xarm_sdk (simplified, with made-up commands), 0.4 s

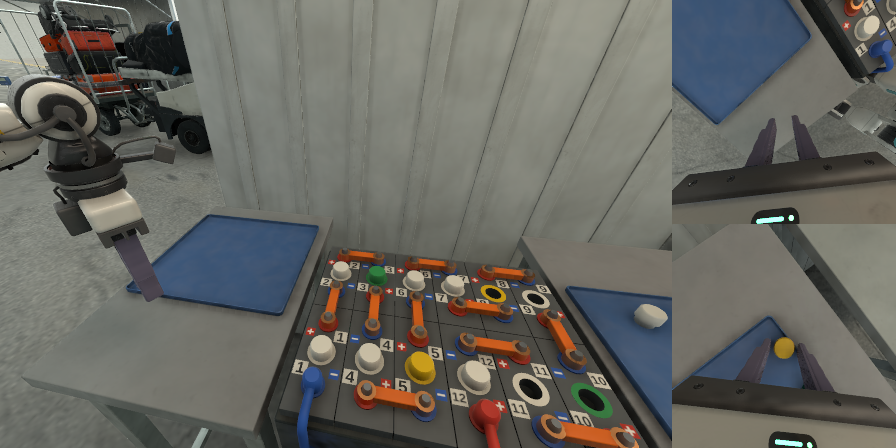R 379 -818 38, 14 -28 -95, -90 -45 0, 50. L 500 241 151, 0 0 -100, -77 -64 0, 30. Base. Camera 158 -12 463, 83 -11 -54, -13 -99 0
right.set_servo_cartesian([379.2, -817.9, 38.1, 180.0, -18.0, -63.5])
right.set_gripper_position(330)
left.set_servo_cartesian([500.0, 241.0, 151.0, -180.0, 0.1, -50.3])
left.set_gripper_position(196)
base.move(0.0, 0.0, 0.0)

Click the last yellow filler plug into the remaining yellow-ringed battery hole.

right.set_servo_cartesian([379.5, -817.7, 37.5, 180.1, -18.0, -63.4])
right.set_gripper_position(175)
left.set_servo_cartesian([499.9, 241.5, 150.8, -180.0, 0.1, -50.3])
